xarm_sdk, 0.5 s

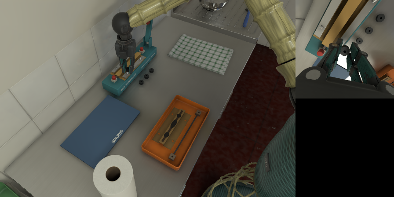R 788 -350 117, -1 0 -100, -100 -4 1, 22. Base. Camera 520 365 832, 15 -60 -78, -97 -23 -1
arm.set_servo_cartesian([787.7, -349.7, 117.0, 179.5, -0.1, -87.7])
arm.set_gripper_position(163)
base.move(0.0, 0.0, 0.0)

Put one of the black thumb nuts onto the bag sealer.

arm.set_servo_cartesian([798.1, -358.3, 111.5, 179.6, 0.1, -84.4])
arm.set_gripper_position(106)
